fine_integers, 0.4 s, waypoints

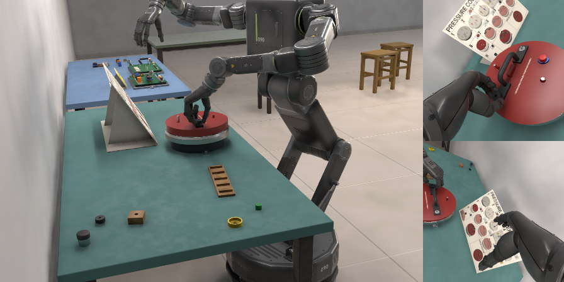R 395 -346 358, 0 0 -100, 94 34 0, 96, tips 15 -12 123, 21 106 124, 4 106 125, -13 107 122, -28 104 102. L 460 40 118, 0 1 -100, -56 83 1, 13, tips 25 -31 123, 23 -64 126, 5 -55 123, -10 -40 62, -21 -39 56. Base. Camera 1365 1342 609, -56 -76 -34, -79 61 -5
39463,-34573,35783,-18020,-25733,2,9600,1499,-1210,12305,2110,10571,12422,395,10639,12530,-1254,10678,12160,-2816,10442,10219,46038,4027,11765,-9165,29991,163,1342,2541,-3117,12307,2281,-6416,12562,464,-5502,12291,-978,-4014,6164,-2062,-3913,5574,0,0,0

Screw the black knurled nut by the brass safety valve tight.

39414,-34617,35803,-18021,-25732,-9,9600,1492,-1200,12307,2113,10562,12425,393,10631,12533,-1256,10666,12164,-2816,10434,10224,45823,3766,11860,-7979,30415,78,0,1393,-5607,11255,2122,-4451,11810,546,-4854,11953,-969,-4100,5750,-2099,-4018,5215,-9,-13,-5
